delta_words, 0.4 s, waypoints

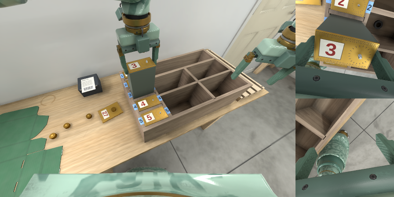R 372 263 276, -1 100 0, 98 1 -21, 110. L -26 240 313, 0 100 1, 92 -1 40, 98. Base. Head 0 54. Camera 546, 0 81 58, 100 0 0

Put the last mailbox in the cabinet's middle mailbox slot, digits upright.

R right 0 L down 80 tipaway 0 close 10
